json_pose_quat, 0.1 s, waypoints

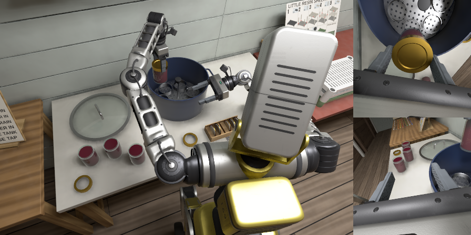R 425 71 247, -17 96 -24, 98 17 0, 76. L 592 228 291, 0 -1 -100, -94 -35 0, 73. Base. Camera -178 240 931, 58 -7 -81, -11 -99 2
{"right": {"position": [0.425, 0.071, 0.247], "rotation": [0.471, -0.506, -0.605, -0.396], "gripper": 0.076}, "left": {"position": [0.592, 0.228, 0.291], "rotation": [0.003, 0.822, -0.569, 0.003], "gripper": 0.073}, "base": [0.000, 0.000, 0.000]}

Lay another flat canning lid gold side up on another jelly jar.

{"right": {"position": [0.424, 0.068, 0.246], "rotation": [0.466, -0.508, -0.604, -0.400]}, "left": {"position": [0.591, 0.228, 0.292], "rotation": [0.003, 0.821, -0.571, 0.003], "gripper": 0.065}, "base": [0.000, 0.000, -0.001]}
